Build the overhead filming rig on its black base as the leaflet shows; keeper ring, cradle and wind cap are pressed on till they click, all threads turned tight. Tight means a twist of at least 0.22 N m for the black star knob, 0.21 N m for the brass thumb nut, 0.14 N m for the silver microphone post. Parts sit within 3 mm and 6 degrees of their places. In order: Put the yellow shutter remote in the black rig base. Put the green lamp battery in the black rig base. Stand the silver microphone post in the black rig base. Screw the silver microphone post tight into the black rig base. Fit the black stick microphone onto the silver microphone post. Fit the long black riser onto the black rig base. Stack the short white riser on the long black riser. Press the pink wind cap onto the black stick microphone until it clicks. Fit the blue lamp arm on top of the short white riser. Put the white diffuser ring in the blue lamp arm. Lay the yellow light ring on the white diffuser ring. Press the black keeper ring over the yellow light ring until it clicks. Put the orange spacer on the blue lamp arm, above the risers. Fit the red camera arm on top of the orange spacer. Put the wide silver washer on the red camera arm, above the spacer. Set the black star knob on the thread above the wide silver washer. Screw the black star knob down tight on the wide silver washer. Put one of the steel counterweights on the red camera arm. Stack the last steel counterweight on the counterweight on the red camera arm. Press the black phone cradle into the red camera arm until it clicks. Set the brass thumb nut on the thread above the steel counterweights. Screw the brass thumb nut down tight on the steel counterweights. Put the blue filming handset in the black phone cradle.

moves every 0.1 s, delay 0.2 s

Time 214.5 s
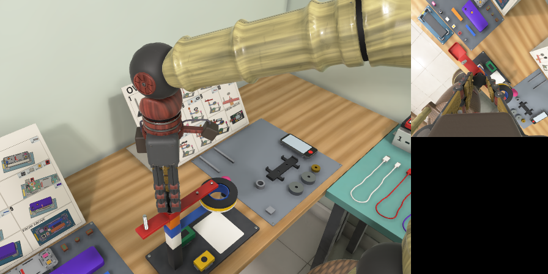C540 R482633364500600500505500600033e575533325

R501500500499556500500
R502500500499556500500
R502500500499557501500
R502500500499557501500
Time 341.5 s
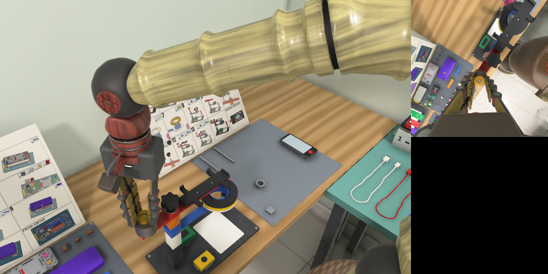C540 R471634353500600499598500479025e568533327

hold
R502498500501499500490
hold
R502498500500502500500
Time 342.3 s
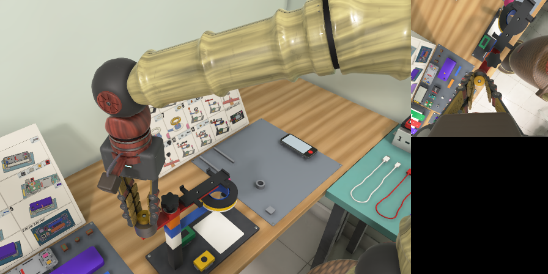C540 R471634353500600500597500475025e568533326

R502498500500521500500
R502498500500519500500
R502498500500512500500
R502498500500506500500
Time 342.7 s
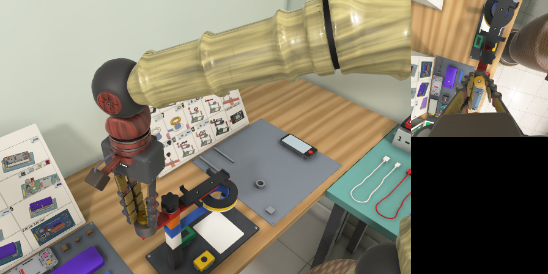C540 R471634353500600500587500450025e568533326

hold
hold
R502498500500501500513
hold
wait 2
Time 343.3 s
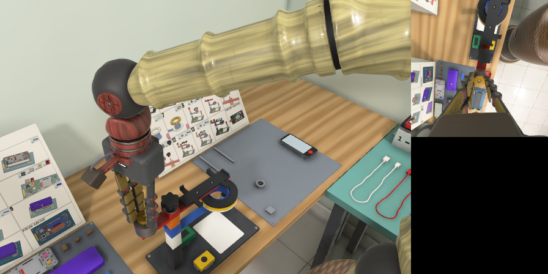C540 R470634353499600500583501444025e568533326

hold
hold
hold
hold
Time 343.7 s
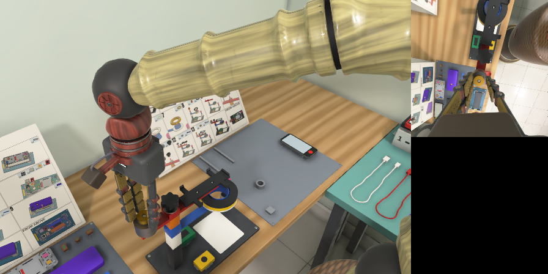C540 R471634353499600500583500444037e568533326

hold
hold
R506490505500500500536
R511483511
R521481523500498500500
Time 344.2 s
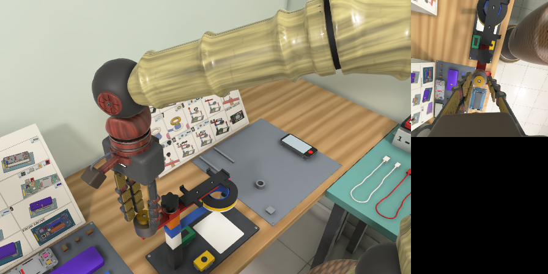C540 R471634353500600500583500444039e568533326

R531486532500495500500
R538491540500493500500
R540495542500491500500
R541500543501489499500
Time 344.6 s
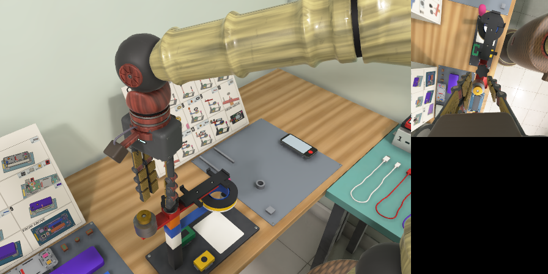C540 R480628363499600499585500447042e574532326

R541503544501486499500
R541505544501484499500
R541507544501484499500
R540509543501484499500
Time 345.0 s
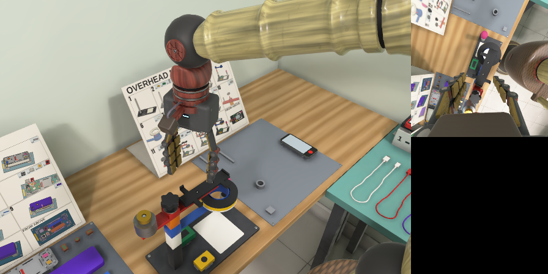C540 R495628380499600499592500462075e580532324

R540510543502484499500
R540512543502484499500
R540513543501484499500
R540514543501484499500
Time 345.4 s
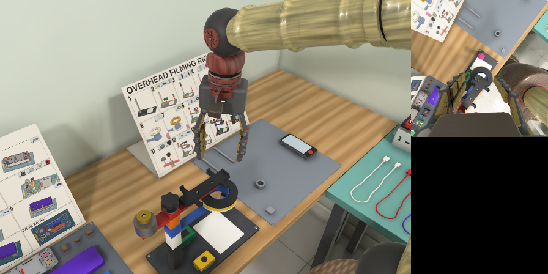C540 R509631395499600499598501480075e580532324

R540514543502484499500
R540516542502484499500
R539517542501483499500
R539518542501483499500
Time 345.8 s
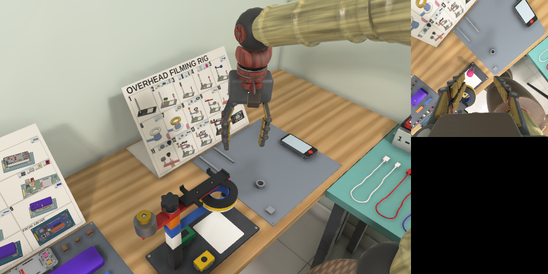C540 R526638414499600499600501505075e578533329

R538519542502484499500
R538520541502484499500
R538520541502484499500
R538521540501484499500
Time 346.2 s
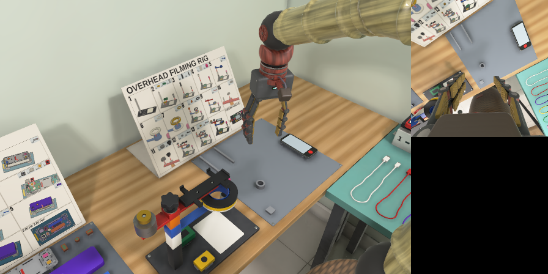C540 R541646431499600499596501527075e576535339

R538523540501484499500
R537524540501484499500
R536526539502484499500
R535527538502486499500
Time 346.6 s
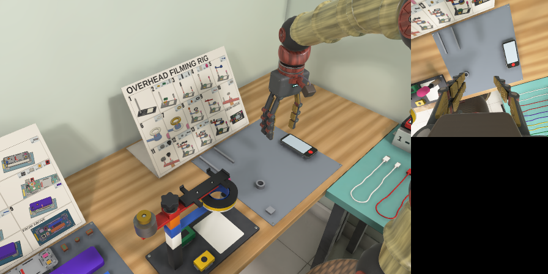C540 R554653445499600499589501545075e575538353

R534528537502489499500
R533530537501491499500
R532533535501492499500
R527535528
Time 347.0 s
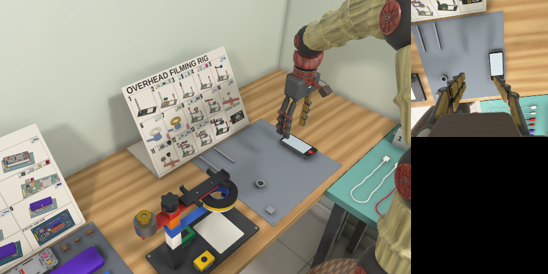C540 R570666462500600499578501562075e578544369

R520534521
R510528511
R504521504
R500511500
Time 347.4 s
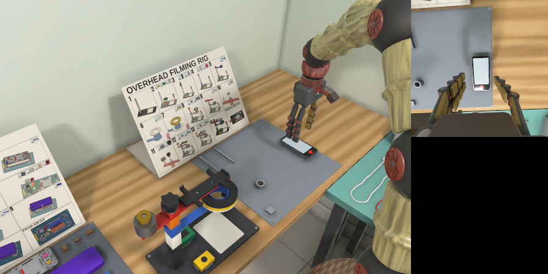C540 R579678472500600499575501567075e581553383

hold
hold
hold
hold
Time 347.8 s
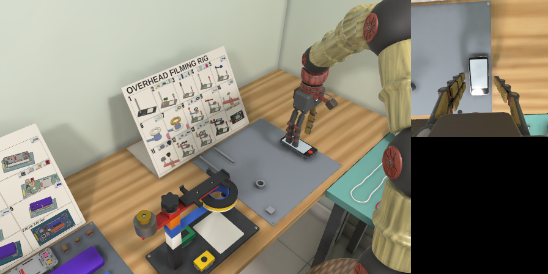C540 R581684474500600500575500567075e581556386

hold
hold
R499498498
R498498498
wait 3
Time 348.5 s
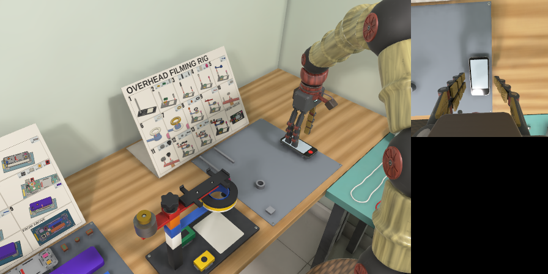C540 R580684473500600500575500567075e581555386

R501507497
R502516496
R502520496
R501515499
R500507499
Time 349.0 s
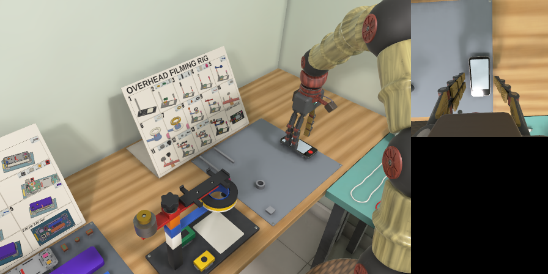C540 R580688473500600500575500567075e581557387

hold
hold
hold
hold
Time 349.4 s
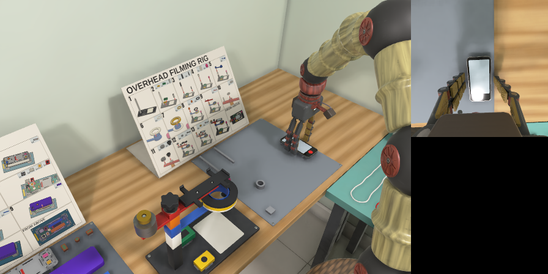C540 R581692473500600500575500567075e581558389

R500499499500500501475
hold
R500498499
hold
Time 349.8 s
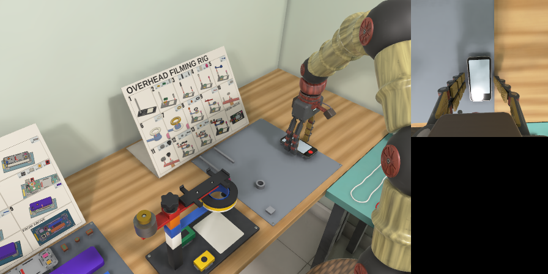C540 R581692473500600500575500567075e581558389

hold
hold
hold
hold
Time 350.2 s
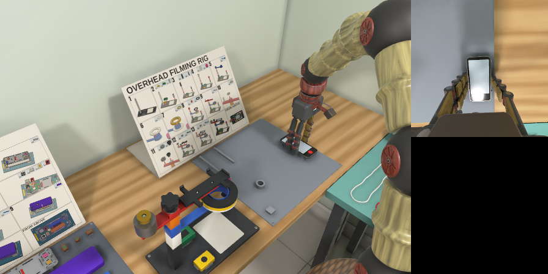C540 R581692473500600500575500567059e582558389

hold
hold
hold
hold
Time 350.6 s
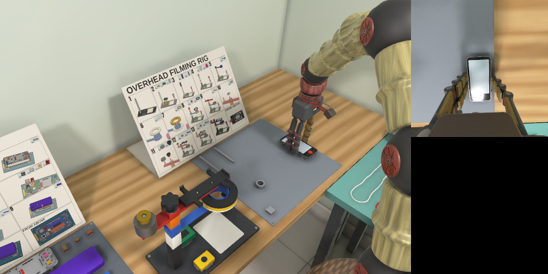C540 R581692473500600500575500567059e582558389

R499489498
R497478495
R491464488501503500500
R484457479500506500500
R477454471500510500500
R473456467499514500500
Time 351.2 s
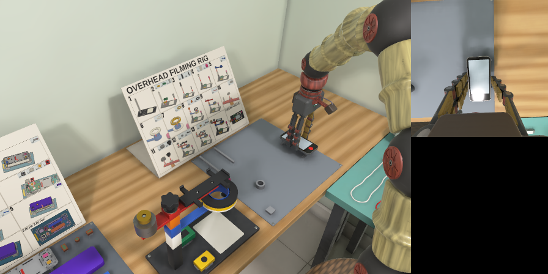C540 R580687472500600500575500566059e581555384

R471460465499517500500
R471463466499520500500
R472466465499521501500
R471467464499522501500
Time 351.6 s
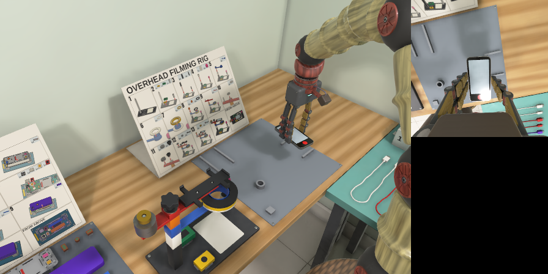C540 R569668459500600501586499551059e578545368

R470468463499522501500
R469469463499522501500
R469471463499521501500
R469472462499521501500
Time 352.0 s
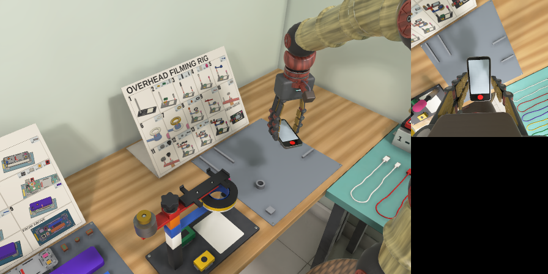C540 R558656446500600501597499524059e576538353

R468473462499522501500
R468474461499522501500
R468475461499522501500
R468477460498521501500
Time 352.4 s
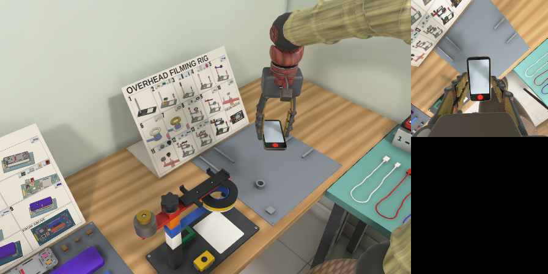C540 R545645431500600501600500495059e577535338

R467478461498521501500
R467480461499521501500
R467481460499522501500
R466482459499522501500
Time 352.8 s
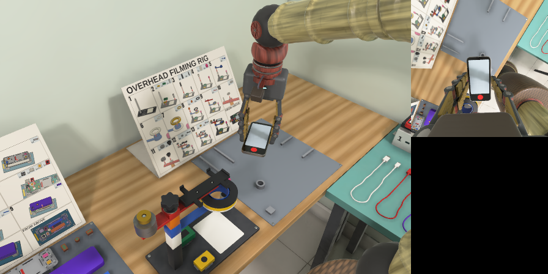C540 R532636416500600501594500466059e579533328

R465484458499520501500
R464487457499518501500
R463492455499516501500
R463497455498514502500
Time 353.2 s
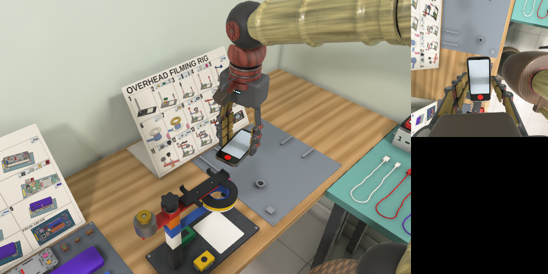C540 R520630402501600501582500443059e583532321

R469507462
R477516472499503501500
R488521485499501501500
R495519494
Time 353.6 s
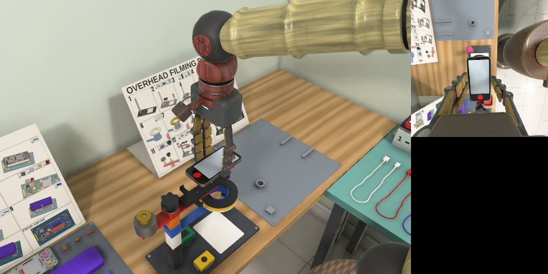C540 R504629383500600501568501427059e585532321

R500510499
R502503500
hold
hold
